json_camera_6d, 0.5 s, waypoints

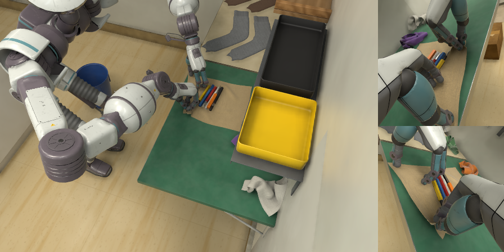R -10 -94 1386, 6 54 84, 92 -36 17, 0, tips 18 51 154, 30 61 154, 4 59 153. L 31 -217 1473, 2 59 81, -43 -72 54, 68, tips 22 -12 153, 30 -100 155, 6 -100 154. Base. Camera 1918, -1 -56 -83
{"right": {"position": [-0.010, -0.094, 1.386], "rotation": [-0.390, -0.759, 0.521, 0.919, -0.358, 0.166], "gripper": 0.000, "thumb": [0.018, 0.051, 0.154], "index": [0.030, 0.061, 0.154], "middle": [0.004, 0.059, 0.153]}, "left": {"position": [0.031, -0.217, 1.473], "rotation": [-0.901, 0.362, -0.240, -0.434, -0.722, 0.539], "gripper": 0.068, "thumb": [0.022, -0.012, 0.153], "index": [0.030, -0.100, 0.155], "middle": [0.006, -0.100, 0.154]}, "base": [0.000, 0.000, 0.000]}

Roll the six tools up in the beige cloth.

{"right": {"position": [-0.009, -0.094, 1.386], "rotation": [-0.386, -0.763, 0.518, 0.921, -0.355, 0.163], "gripper": 0.000, "thumb": [0.026, 0.088, 0.135], "index": [0.028, 0.037, 0.142], "middle": [0.007, 0.049, 0.147]}, "left": {"position": [0.033, -0.213, 1.472], "rotation": [-0.901, 0.362, -0.239, -0.432, -0.717, 0.547], "gripper": 0.043, "thumb": [0.022, -0.018, 0.153], "index": [0.030, -0.090, 0.155], "middle": [0.006, -0.090, 0.154]}, "base": [0.000, 0.000, 0.000]}
